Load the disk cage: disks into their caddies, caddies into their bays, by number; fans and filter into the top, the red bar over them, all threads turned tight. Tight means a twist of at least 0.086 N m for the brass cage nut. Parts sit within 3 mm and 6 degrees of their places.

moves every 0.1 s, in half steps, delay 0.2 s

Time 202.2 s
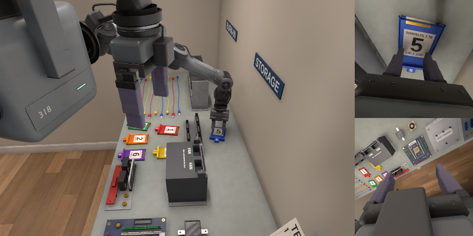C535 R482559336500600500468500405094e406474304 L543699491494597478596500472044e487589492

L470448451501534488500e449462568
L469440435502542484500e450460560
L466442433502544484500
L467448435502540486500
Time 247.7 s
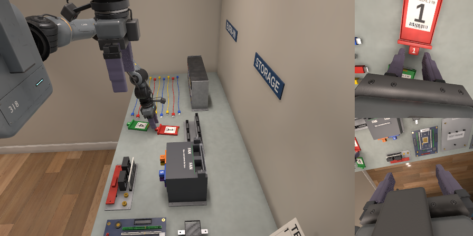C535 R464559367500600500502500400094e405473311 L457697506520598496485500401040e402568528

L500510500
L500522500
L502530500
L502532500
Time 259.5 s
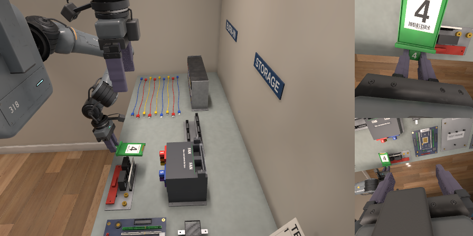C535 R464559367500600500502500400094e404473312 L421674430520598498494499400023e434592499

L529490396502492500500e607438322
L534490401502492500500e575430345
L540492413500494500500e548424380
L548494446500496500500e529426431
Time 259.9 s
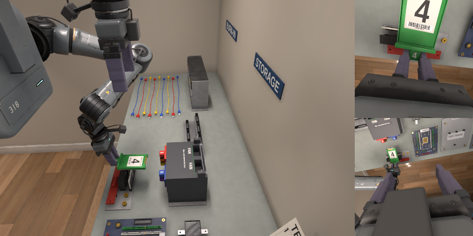C535 R464559367500600500502500400094e404473312 L428672408521598500499500400023e456581462

L556496474498496500500e515440479
L555500495e507462514
L551502500e502480525
L537502501e499494520
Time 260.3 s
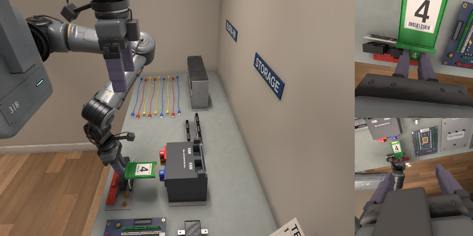C535 R464559367500600500502500400094e404474312 L439671400521598500502500400023e461568454

L516500500
hold
hold
L512500501
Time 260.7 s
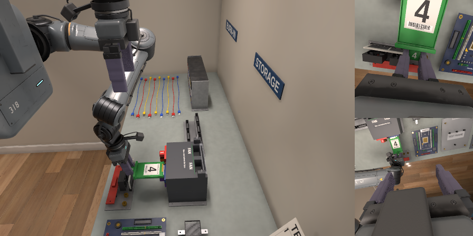C535 R464559367500600500502500400094e404474311 L444672400521598500502500400023e461568457

L526500502
L545500503
L562500501
L578498502
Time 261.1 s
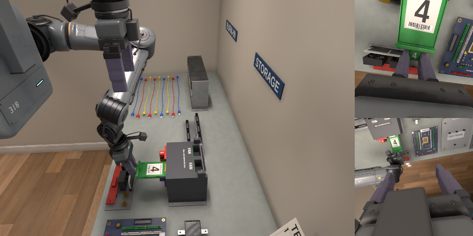C535 R464559367500600500502500400094e404474312 L449672401521598500502500400023e460567459

L586498502
L580498503
L565500501e501486502
L543500500
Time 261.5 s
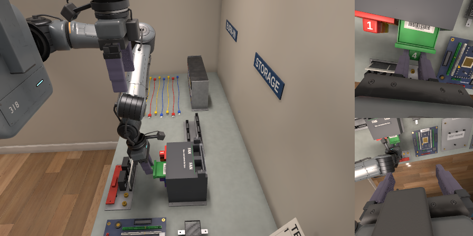C535 R464559367500600500502500400094e404474312 L466672401520598500502500400023e460564463

L526498502
L512500501
hold
hold
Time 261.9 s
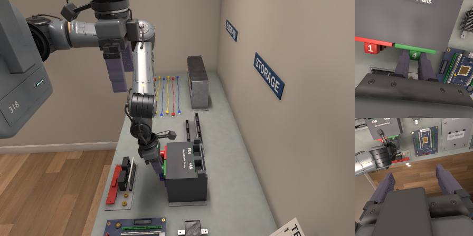C535 R464560367500600500502500400094e404473312 L472672401520598500502500400023e460563463

hold
L508500502500500498513
hold
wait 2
L504496499
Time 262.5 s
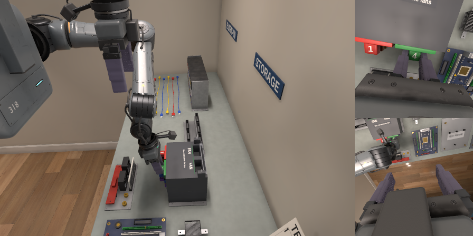C535 R464560367500600500502500400094e404473311 L473672401520598500502500400036e460563463

L498484500
L489472502
L476470506502508500500
L464476512503520503500
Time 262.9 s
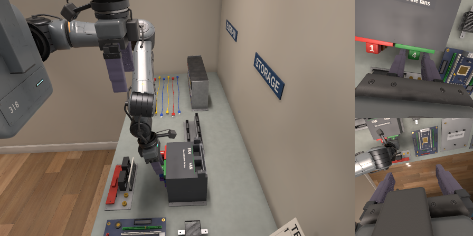C535 R464559367500600500502500400094e404473311 L472669401521598500502500400036e460561463

L454488528509538506500
L441502541512558509500
L430516549512572511500
L425528554512582511500e494494534
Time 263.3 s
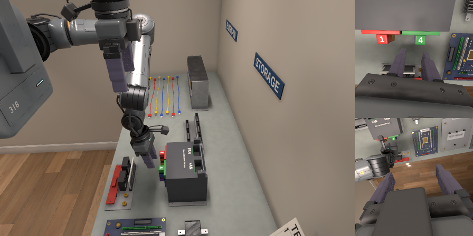C535 R464559367500600500502500400094e404473311 L462666407517599500474505404036e460557468

L423536555510586511500e486518542
L423538553507586512500e477544562
L423540553507584512500e467562566
L430536551505580512500e464556565
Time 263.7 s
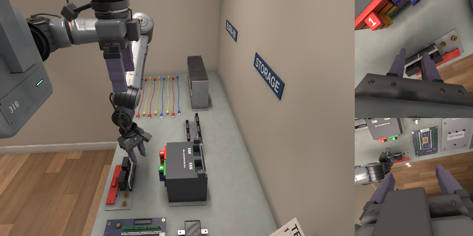C535 R464560367500600500502500400094e404474311 L445673419509600500421507439036e457561478

L441534541502568509500e461550558
L452530536501554506500e466538545
L465530524501538506500e472536532
L480528514501526504500e476536523
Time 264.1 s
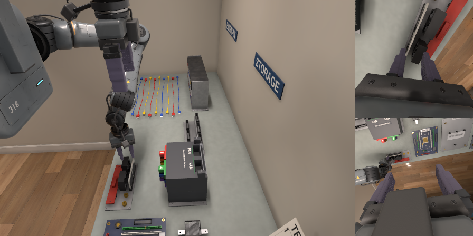C535 R464559367500600500502500400094e404473311 L432681429502600500401502486036e449572490

L490520506e485524513
L498510501500504500500
hold
hold
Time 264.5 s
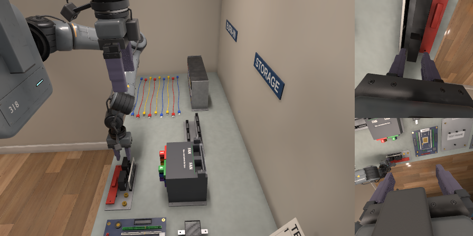C535 R464559367500600500502500400094e404473311 L429685430500600500400500498036e445577493

hold
L500514500
L500528500
L500536502500502500500
L500536500
